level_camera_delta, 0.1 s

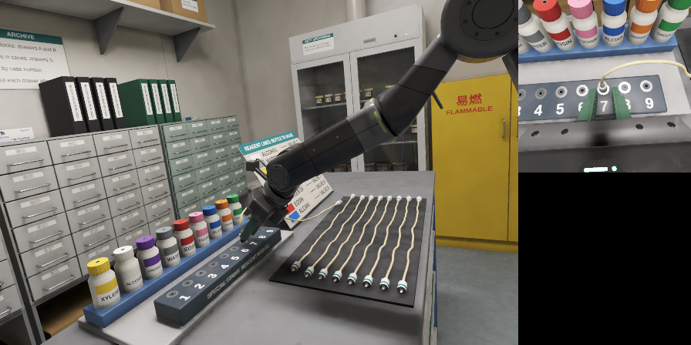R -60 278 707, -56 75 35, 52 -1 85, 23. Base. Camera 356, -2 19 98, 99 13 0

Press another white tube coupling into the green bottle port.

R523480504500495491500 B500500500
